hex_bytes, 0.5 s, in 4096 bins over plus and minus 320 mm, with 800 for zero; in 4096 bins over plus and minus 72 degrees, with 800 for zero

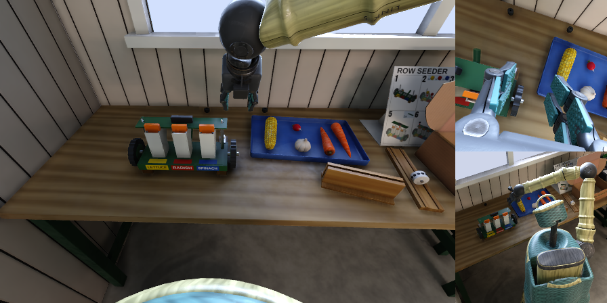R 30 262 501, 0 83 56, 100 2 -3, 55. Base. Camera 495, 0 67 74, 100 0 0

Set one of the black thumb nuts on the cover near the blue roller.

810A0996E7F17E3815818800800800
